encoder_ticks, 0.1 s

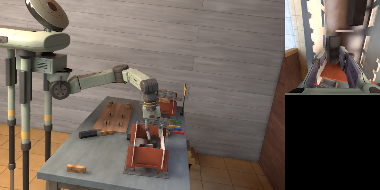R joints -28 106 88 92 86 87 21, 789 -174 110, 22 2 -98, -97 -8 -22, 41. Torso joints 612. Base. Camera 815 -1494 659, -8 96 -26, 99 11 11
1731,3256,3050,3091,3024,3036,2283,41,612,0,0,2048

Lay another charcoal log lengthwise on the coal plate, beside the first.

1735,3285,3023,3065,2994,3067,2301,41,612,0,0,2048
